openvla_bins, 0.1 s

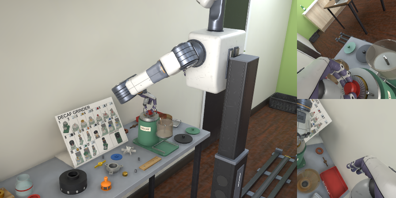R 185 -166 2045, -3 93 35, -99 -8 14, 96, tips 15 -12 123, 21 106 124, 4 106 125, -13 107 122, -28 104 102. L 6 71 1909, -4 93 36, -87 14 -46, 19, tips 17 -29 124, 23 -63 125, 6 -62 125, -10 -41 57, -22 -41 52. Base. Camera 961, 3 -93 -36

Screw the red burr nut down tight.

128 128 128 128 128 128 255 128 128 128 128 128 128 128 128 128 128 128 128 128 128 128 128 128 128 127 164 141 10 128 130 128 128 127 128 128 127 128 128 128 128 128 128 128 128 128 128
